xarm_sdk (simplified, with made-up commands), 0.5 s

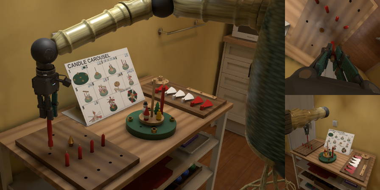R 845 91 199, 1 -1 -100, -12 99 -1, 14. Base. Camera 143 893 752, 36 -84 -41, -91 -41 6
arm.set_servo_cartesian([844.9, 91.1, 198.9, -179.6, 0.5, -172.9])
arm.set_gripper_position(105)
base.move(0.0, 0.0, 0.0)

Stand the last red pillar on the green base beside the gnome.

arm.set_servo_cartesian([782.1, 5.8, 247.1, -180.0, 0.2, -154.7])
arm.set_gripper_position(0)
